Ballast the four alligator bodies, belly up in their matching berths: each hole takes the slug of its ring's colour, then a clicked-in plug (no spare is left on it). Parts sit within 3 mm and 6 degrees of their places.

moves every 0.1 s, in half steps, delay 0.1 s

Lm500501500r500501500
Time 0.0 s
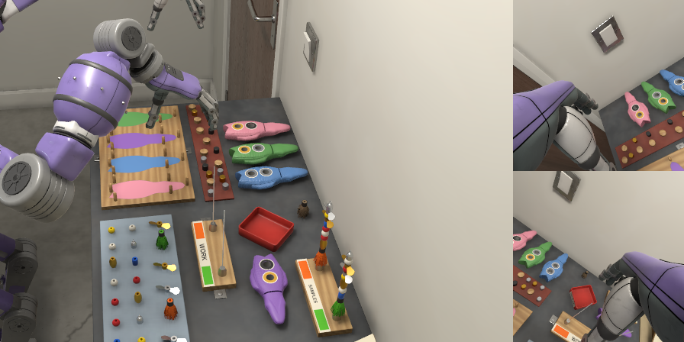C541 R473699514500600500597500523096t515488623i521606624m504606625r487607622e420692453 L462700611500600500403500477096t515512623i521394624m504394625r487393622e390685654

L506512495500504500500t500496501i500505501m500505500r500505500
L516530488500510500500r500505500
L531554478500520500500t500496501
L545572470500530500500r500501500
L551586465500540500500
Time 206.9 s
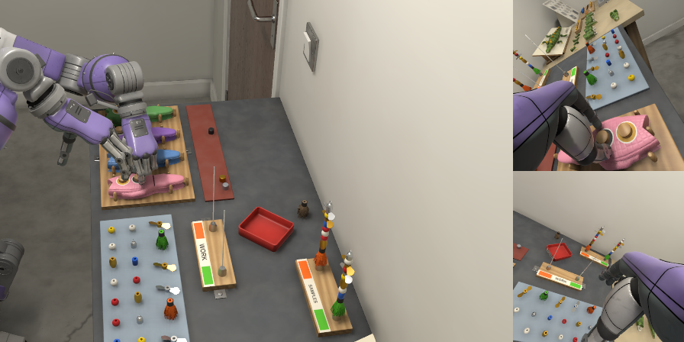C541 R438699480500600500600500493096t515488623i521606624m504606625r487607622e369692436 L445760543500600500456500590015t515474625i515432626m506457574r490460566e397744619

Lt500494500i500506500
hold
Lt500495500
Lt500496499i501505499m500500499r500500499
Lt500494498i501506498m500500497r500500497
Lt500493498i501507498
L500498500m500500497r500500497
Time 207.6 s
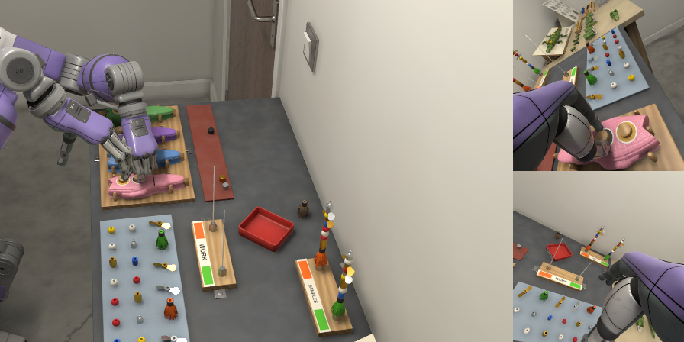C541 R438699480500600500600500493096t515488623i521606624m504606625r487607622e369692436 L445760543500600500456500590006t515469624i516438625m506456572r490460564e397744619

L498496501m500500497r500500497
L500486500t501494499m500500497
L500472500m500500497r500499498
L500474500m500500497r500499498
L500484500t499504501i499495501m500499504r500500506
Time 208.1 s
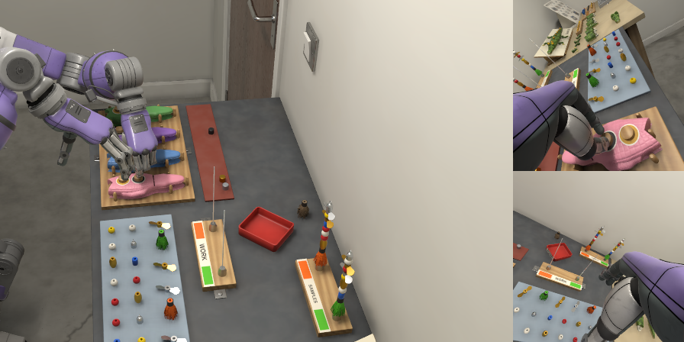C541 R438699480500600500600500493096t515488623i521606624m504606625r487607622e369692436 L445757543500600500456500590000t516463623i516444624m506456568r490459560e398743619

Lt499504501r500501506
hold
Lm500500502
L492502499t500507500i499494500
L478502494t500507500i499493500m500500501
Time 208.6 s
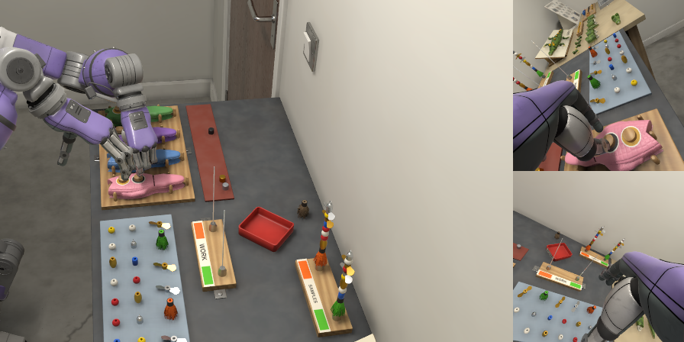C541 R438699480500600500600500493096t515488623i521606624m504606625r487607622e369692436 L445756543500600500456500590005t515467624i515439625m507456573r490460566e399742618

L467504493m500501501
L461504492
L468508495
L478516494
L490520497
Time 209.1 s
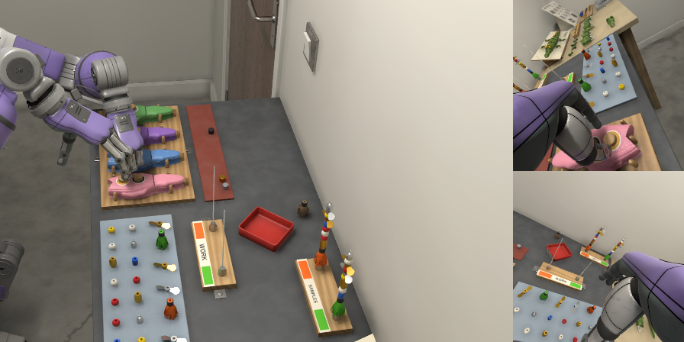C541 R438699480500600500600500493096t515488623i521606624m504606625r487607622e369692436 L437757541500600500456500590014t515474624i515432625m507457574r490460566e397745620

L496518498
L500512500
hold
hold
L500500500
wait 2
L501500502502500499500
hold
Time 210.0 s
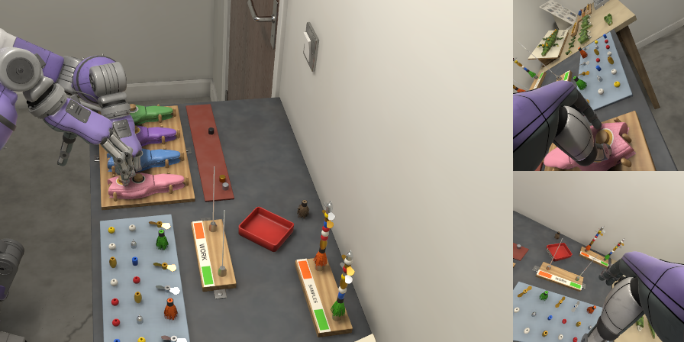C541 R438699480500600500600500493096t515488623i521606624m504606625r487607622e369692436 L436760541500600500456500590014t515474624i515432625m507457574r490460566e395747620

L500500500
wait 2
Lt500495500i500504500
hold
Lt500495500i500504500
Lt500497500i500504500
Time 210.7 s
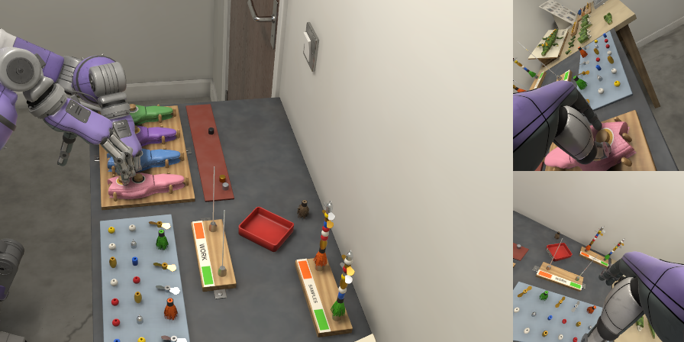C541 R438699480500600500600500493096t515488623i521606624m504606625r487607622e369692436 L436760541500600500456500590010t515470624i515435625m507457574r490460566e395747620

Lt500498499
Lt501496499i501504499m500500497r500500497
hold
L503500500t501494499i501505499m500500497r500500497
Lt500494499m500500497r500500497
L503496500m500500497
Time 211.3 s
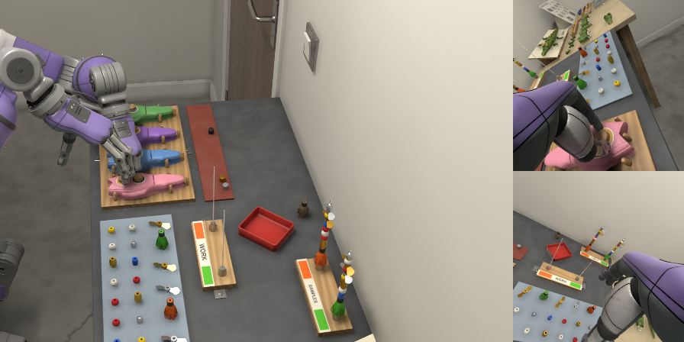C541 R438699480500600500600500493096t515488623i521606624m504606625r487607622e369692436 L437760541500600500456500590006t515468624i516437625m507457571r490460563e395747620

L501488502m500500497r500499498
L500474500i500506498
L500474500t500496499i500505499m500499498r500499499
L500484500t500504501i500498501m499500505r500501506
Lm499500505r500501506
